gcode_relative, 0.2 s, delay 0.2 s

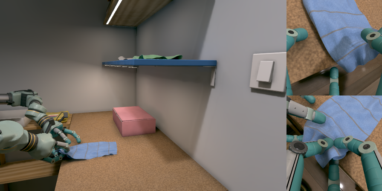R 586 -57 36, 58 58 -57, 41 -81 -41, 2, tips 0 -10 144, 8 3 143, -8 4 143. L 596 35 16, 63 -52 -58, 2 -73 68, 96, tips 0 56 146, 48 -28 146, -48 -28 146. Base. Camera 684 -796 385, 30 94 -17, 95 -30 1

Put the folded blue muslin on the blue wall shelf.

T1 G91 G1 X0.0 Y0.0 Z0.0 A0.0 B0.0 C0.0 S9.4
T2 G91 G1 X-1.2 Y-6.7 Z6.1 A-0.2 B-0.5 C-0.9 S87.6
T2 M100 (thumb) 0.0 -3.6 0.0
T2 M100 (index) -6.4 3.1 0.0
T2 M100 (middle) 5.9 2.5 0.0
